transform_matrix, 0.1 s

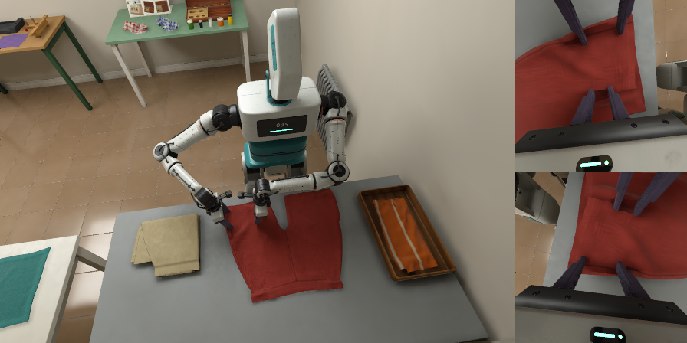R 337 -282 17, -3 25 -97, 99 12 0, 75. L 357 -146 37, 1 -14 -99, -100 -1 -1, 32. Base. Camera 869 -157 1143, -58 4 -82, 12 99 -4
right matrix: -0.119 0.992 -0.032 0.337 0.959 0.123 0.253 -0.282 0.255 0.000 -0.967 0.017; gripper: 0.075
left matrix: 0.004 -1.000 0.006 0.357 -0.990 -0.005 -0.138 -0.146 0.138 -0.005 -0.990 0.037; gripper: 0.032
base: 0.000 0.000 0.000

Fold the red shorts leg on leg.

right matrix: -0.119 0.992 -0.033 0.337 0.959 0.123 0.253 -0.282 0.255 -0.001 -0.967 0.017
left matrix: 0.004 -1.000 0.004 0.354 -0.991 -0.005 -0.137 -0.142 0.137 -0.004 -0.991 0.060
